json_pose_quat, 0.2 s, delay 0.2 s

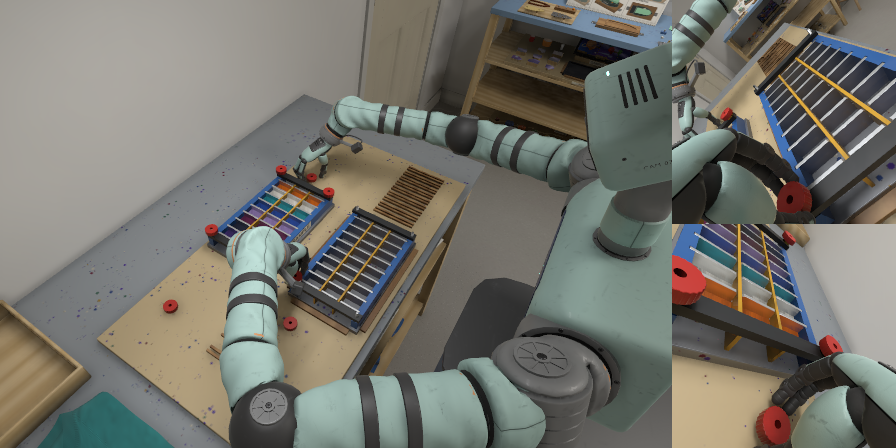R 688 -188 30, -1 0 -100, 63 77 0, 36, tips 13 15 105, 20 64 105, 6 64 105. L 508 132 77, -1 0 -100, -12 99 1, 22, tips 14 -22 104, 20 -57 105, 5 -57 104. Base. Camera 196 530 784, 34 -59 -73, -84 -54 5
{"right": {"position": [0.688, -0.188, 0.030], "rotation": [0.002, -0.337, -0.942, 0.002], "gripper": 0.036, "thumb": [0.013, 0.015, 0.105], "index": [0.020, 0.064, 0.105], "middle": [0.006, 0.064, 0.105]}, "left": {"position": [0.508, 0.132, 0.077], "rotation": [0.003, 0.058, -0.998, -0.003], "gripper": 0.022, "thumb": [0.014, -0.022, 0.104], "index": [0.020, -0.057, 0.105], "middle": [0.005, -0.057, 0.104]}, "base": [0.000, 0.000, 0.000]}

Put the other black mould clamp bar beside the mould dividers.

{"right": {"rotation": [0.003, -0.336, -0.942, 0.002], "thumb": [0.013, 0.015, 0.104]}, "left": {"position": [0.507, 0.132, 0.076], "rotation": [0.000, 0.046, -0.999, -0.003], "gripper": 0.025, "thumb": [0.014, -0.020, 0.105], "index": [0.020, -0.059, 0.105], "middle": [0.005, -0.059, 0.105]}}
